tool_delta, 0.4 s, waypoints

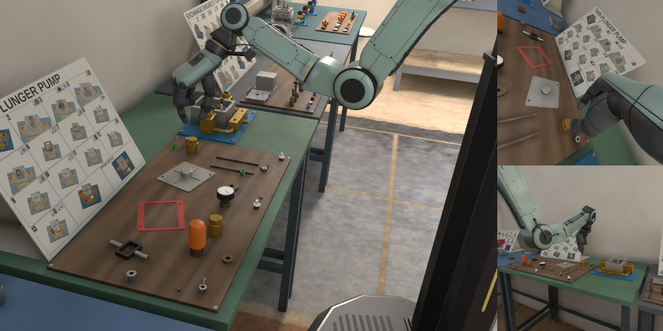R -111 535 1228, 0 100 1, -87 0 -49, 14, tips 19 33 149, 21 80 150, 8 52 89, -13 48 80. Base. Camera 1458, 3 48 88, 100 -6 0

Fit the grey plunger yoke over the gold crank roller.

R622604514500501471499t500500500i500500500m500500500r500500499 B500500500
